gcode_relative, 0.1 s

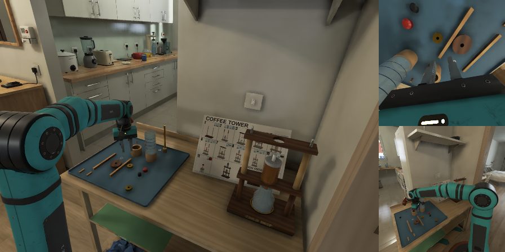R 670 -27 89, 0 -1 -100, -36 93 -1, 29. Base. Camera -217 -338 676, 90 -1 -44, 1 -100 4

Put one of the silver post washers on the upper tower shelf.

G91 G1 X6.6 Y10.9 Z-9.7 A0.1 B0.0 C0.0 S28.8
